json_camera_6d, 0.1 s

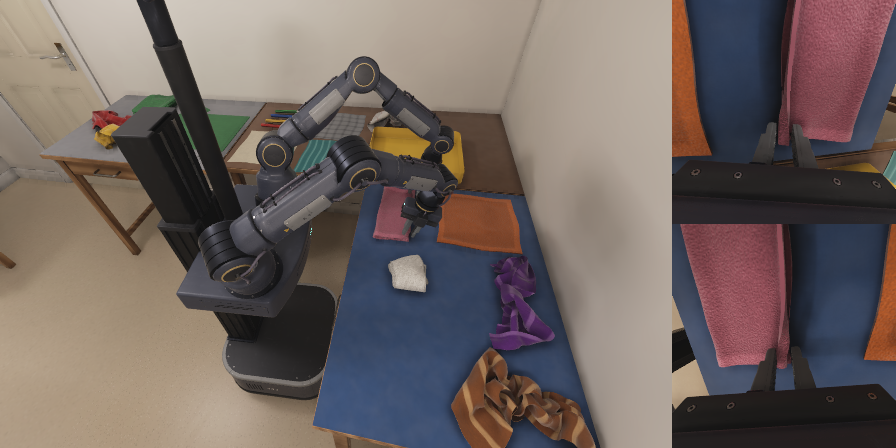R 235 25 1018, -20 63 75, 96 30 1, 18. L 286 -121 1155, -20 63 75, -95 -30 -1, 18. Base. Camera 1589, -5 -69 -72
{"right": {"position": [0.235, 0.025, 1.018], "rotation": [0.216, -0.717, 0.663, 0.955, 0.296, 0.009], "gripper": 0.018}, "left": {"position": [0.286, -0.121, 1.155], "rotation": [-0.217, 0.716, -0.663, -0.955, -0.297, -0.008], "gripper": 0.018}, "base": [0.000, 0.000, 0.000]}

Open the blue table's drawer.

{"right": {"position": [0.247, 0.023, 1.013], "rotation": [0.216, -0.714, 0.666, 0.965, 0.258, -0.036], "gripper": 0.018}, "left": {"position": [0.296, -0.121, 1.149], "rotation": [-0.217, 0.712, -0.667, -0.964, -0.265, 0.031], "gripper": 0.018}, "base": [0.000, 0.000, 0.000]}
